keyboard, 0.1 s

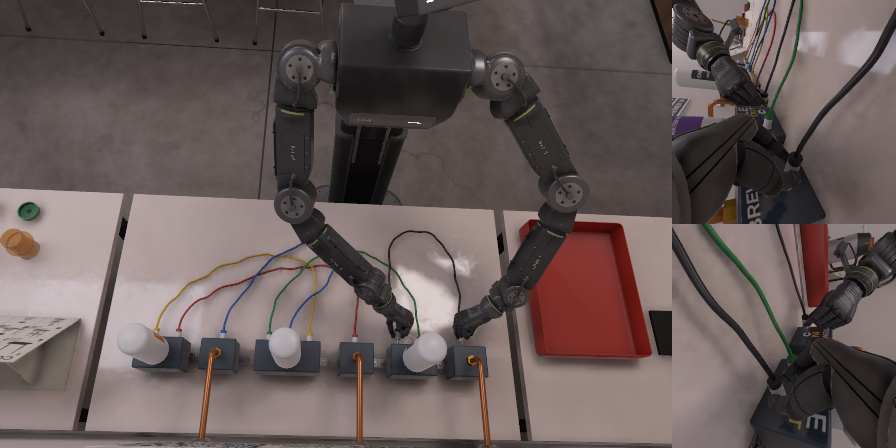R 252 1341 247, -2 79 -62, 100 0 -3, 5, tips 13 27 104, 13 51 105, 6 38 53, -9 36 47, -18 35 43. L 430 1338 245, -1 81 -58, 100 0 -2, 5, tips 13 -26 105, 14 -49 106, 5 -38 53, -9 -36 47, -18 -35 43. Base. Camera 1381, 5 92 39, 100 -6 0

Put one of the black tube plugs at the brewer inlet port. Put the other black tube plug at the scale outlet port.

R> s2 x5 L> s1 x5
